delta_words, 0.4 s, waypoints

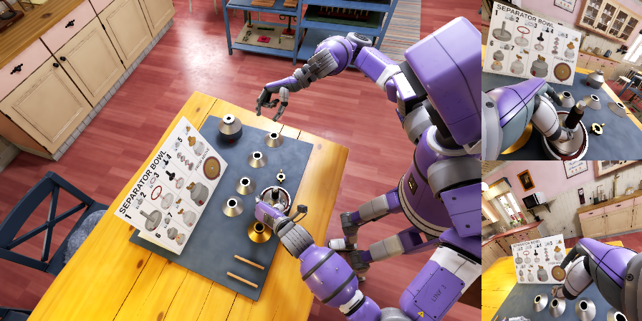R 31 647 592, -38 62 -69, -88 0 48, 26, tips 15 18 124, 15 75 126, 7 44 74, -10 40 66. L 35 856 394, 21 65 73, 96 0 -27, 37, tips 15 -11 125, 15 -82 126, 6 -44 70, -10 -40 62. Base. Camera 1874, -7 84 55, 100 8 0

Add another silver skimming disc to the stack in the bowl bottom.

R right 0 open 1t500500500m500500499r500500499 L left 136 down 11 near 24 ccw 20 open 2t500500500i500499500m500500503r500500503 B500500500
